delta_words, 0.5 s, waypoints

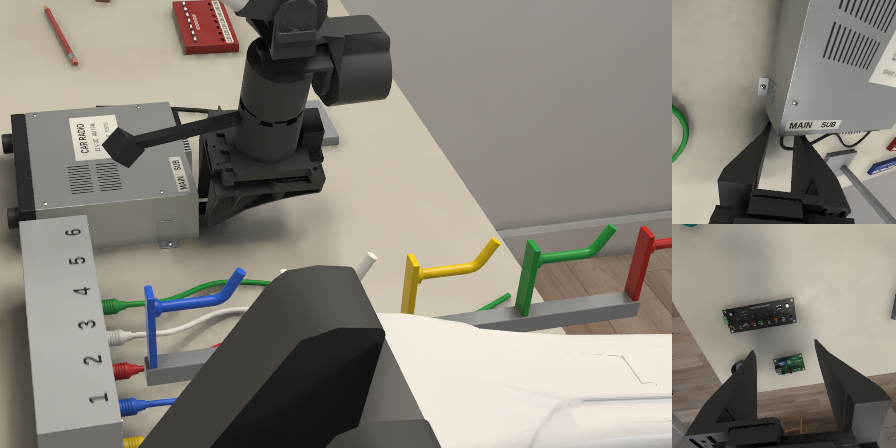R 174 498 259, -5 100 0, -27 -1 96, 75. L -87 590 886, -12 94 32, -26 -34 90, 30. Camera 1415, 3 56 82, 100 -6 0

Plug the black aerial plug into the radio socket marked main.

L right 6 up 8 near 3 tipnear 1 tipright 1 open 22
